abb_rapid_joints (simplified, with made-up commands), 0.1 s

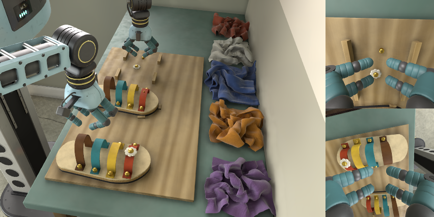R joints 106 72 -113 136 -93 81 73, 343 -239 140, 0 -1 -100, -98 18 0, 20, tips 19 -18 109, 19 18 109, -19 18 109, -19 -18 109. L joints 85 65 -111 122 -106 70 61, 376 237 39, 1 -1 -100, 100 1 1, 20, tips 18 18 109, 19 -18 109, -19 -18 109, -19 18 109. Torso joints 703. Base. Camera 569 -697 663, -7 72 -69, 99 14 4
T_ROB_R: MoveAbsJ [106.1,72.4,-113.4,135.6,-92.8,81.4,72.7], v10, fine, tool0;
T_ROB_R: g_MoveTo 19.8;
T_ROB_R: Set_thumb [18.6,-18.0,108.8];
T_ROB_R: Set_index [18.6,18.0,109.0];
T_ROB_R: Set_middle [-18.6,17.9,108.8];
T_ROB_R: Set_ring [-18.6,-18.0,108.8];
T_ROB_L: MoveAbsJ [85.3,64.7,-110.6,122.3,-105.8,69.6,61.0], v10, fine, tool0;
T_ROB_L: g_MoveTo 19.8;
T_ROB_L: Set_thumb [18.4,18.0,109.4];
T_ROB_L: Set_index [18.6,-18.0,109.0];
T_ROB_L: Set_middle [-18.6,-18.3,109.3];
T_ROB_L: Set_ring [-18.6,17.9,109.0];
Set_torso [703.2];
Set_base [0.0,0.0,0.0];

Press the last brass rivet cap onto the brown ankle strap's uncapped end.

T_ROB_R: MoveAbsJ [106.1,72.3,-113.4,135.6,-92.8,81.4,72.7], v10, fine, tool0;
T_ROB_R: g_MoveTo 19.7;
T_ROB_R: Set_index [18.6,17.6,108.8];
T_ROB_R: Set_middle [-18.6,17.1,108.8];
T_ROB_R: Set_ring [-18.6,-17.2,108.8];
T_ROB_L: MoveAbsJ [85.3,70.3,-111.3,120.1,-105.3,68.6,52.9], v300, fine, tool0;
T_ROB_L: g_MoveTo 19.7;
T_ROB_L: Set_thumb [18.4,17.3,109.3];
T_ROB_L: Set_index [18.6,-17.2,109.0];
T_ROB_L: Set_middle [-18.6,-17.6,109.3];
T_ROB_L: Set_ring [-18.6,18.0,108.9];
Set_base [0.0,0.1,0.0];
